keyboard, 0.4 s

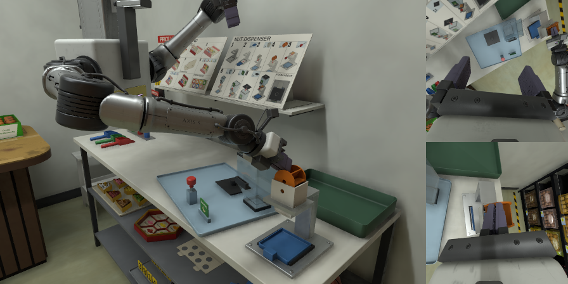R 184 293 695, 77 61 19, 56 -49 -67, 2. L 67 -72 1036, 26 97 -1, -5 0 -100, 94. Base. Camera 545, 0 31 95, 100 1 0

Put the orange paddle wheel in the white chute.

R> d1 f22 x2
